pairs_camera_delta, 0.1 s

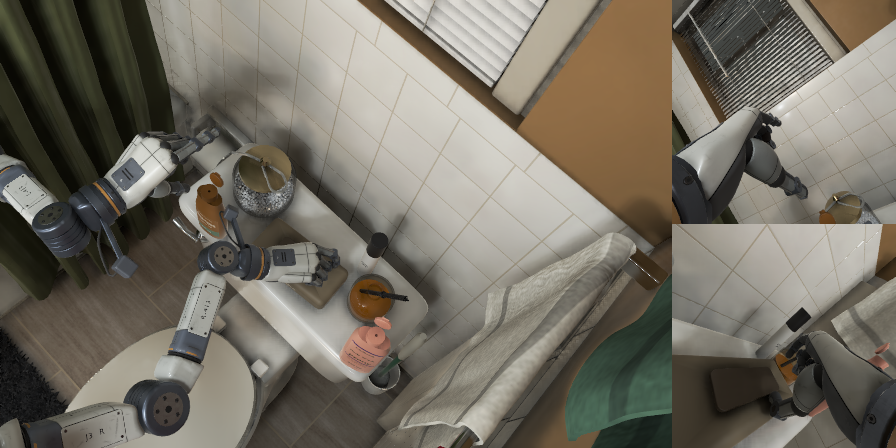R -37 92 1216, 39 40 83, 91 -32 -27, 39, tips 15 10 116, 15 84 117, 6 44 75, -10 40 66, -21 39 59. L -213 -97 959, 52 -23 82, -52 68 52, 72, tips 16 12 123, 15 -105 124, 6 -44 74, -10 -40 66, -21 -39 60. Camera 1505, 13 -40 -91

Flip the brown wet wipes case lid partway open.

R: position x=+2 y=-1 z=+3 grip=+1 thumb thumb_x=+0 thumb_y=+0 thumb_z=+0 index index_x=+0 index_y=+0 index_z=+0 middle middle_x=+0 middle_y=+0 middle_z=+0 ring ring_x=+0 ring_y=+0 ring_z=+0 little little_x=+0 little_y=+0 little_z=+0 | L: position x=+0 y=+0 z=+0 rotation rx=-0.1 ry=-0.1 rz=+0.1 grip=-1 thumb thumb_x=+0 thumb_y=+0 thumb_z=+1 middle middle_x=+0 middle_y=+0 middle_z=+0 ring ring_x=+0 ring_y=-1 ring_z=-1 little little_x=+0 little_y=+0 little_z=+0
